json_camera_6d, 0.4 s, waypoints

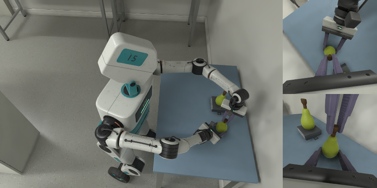R 509 224 1384, 70 -8 71, 57 66 -49, 66. L 514 160 1302, 3 58 81, -87 -39 31, 19. Base. Camera 1294, -3 -58 -81
{"right": {"position": [0.509, 0.224, 1.384], "rotation": [0.434, -0.749, -0.501, 0.573, 0.659, -0.488], "gripper": 0.066}, "left": {"position": [0.514, 0.160, 1.302], "rotation": [-0.494, 0.715, -0.494, -0.869, -0.389, 0.306], "gripper": 0.019}, "base": [0.000, 0.000, 0.000]}

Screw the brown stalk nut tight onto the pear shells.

{"right": {"position": [0.509, 0.224, 1.384], "rotation": [0.433, -0.748, -0.502, 0.573, 0.659, -0.487], "gripper": 0.056}, "left": {"position": [0.514, 0.160, 1.302], "rotation": [-0.982, 0.167, -0.087, -0.187, -0.797, 0.575], "gripper": 0.000}, "base": [0.000, 0.000, 0.000]}
